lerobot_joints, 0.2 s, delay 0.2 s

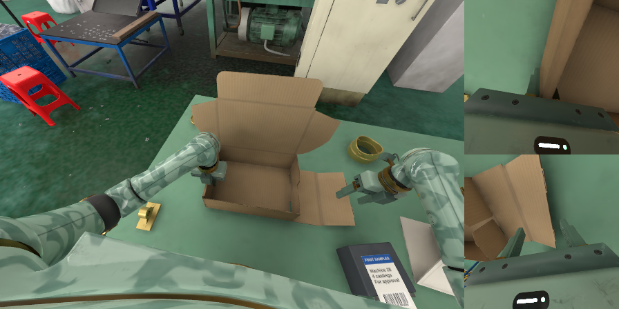R joints 17 36 -9 101 99 -127 -119, 408 -315 70, -1 27 -96, 3 -96 -27, 70. L joints 27 22 -44 102 76 -127 -87, 394 145 23, 1 0 -100, 4 -100 0, 9. Torso joints 382. Base. Head 11 54. Camera 121 14 609, 57 12 -81, 20 -98 0
{"right_j1.pos": 16.7, "right_j2.pos": 36.2, "right_j3.pos": -9.1, "right_j4.pos": 101.0, "right_j5.pos": 98.9, "right_j6.pos": -126.6, "right_j7.pos": -119.3, "right_grip.pos": 64, "left_j1.pos": 27.2, "left_j2.pos": 22.4, "left_j3.pos": -43.9, "left_j4.pos": 102.2, "left_j5.pos": 76.1, "left_j6.pos": -126.6, "left_j7.pos": -86.9, "left_grip.pos": 8, "t1.pos": 381.8, "forward.pos": 0.0, "left.pos": 0.0, "turn_left.pos": 0.0, "pan.pos": 11.4, "tilt.pos": 54.5}

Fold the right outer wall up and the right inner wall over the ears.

{"right_j1.pos": 16.3, "right_j2.pos": 34.9, "right_j3.pos": -9.4, "right_j4.pos": 100.4, "right_j5.pos": 96.7, "right_j6.pos": -125.6, "right_j7.pos": -120.3, "right_grip.pos": 64, "left_j1.pos": 26.6, "left_j2.pos": 22.5, "left_j3.pos": -43.7, "left_j4.pos": 101.4, "left_j5.pos": 75.1, "left_j6.pos": -124.7, "left_j7.pos": -88.7, "left_grip.pos": 7, "t1.pos": 381.4, "forward.pos": 0.0, "left.pos": 0.0, "turn_left.pos": 0.0, "pan.pos": 11.4, "tilt.pos": 54.4}
